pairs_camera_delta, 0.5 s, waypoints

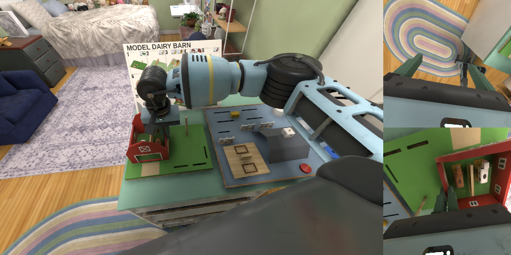R -94 27 503, 0 64 77, -99 10 -8, 5. L -464 126 252, 0 64 77, 95 -24 20, 110. Base. Head -18 50. Camera 479, 0 -64 -77

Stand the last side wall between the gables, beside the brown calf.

R: position x=+0 y=+6 z=+7 rotation rx=+0.0 ry=+0.0 rz=+0.0 grip=-5 | L: position x=+0 y=+0 z=+0 | base forward=+0 left=+0 turn_left=+0.0
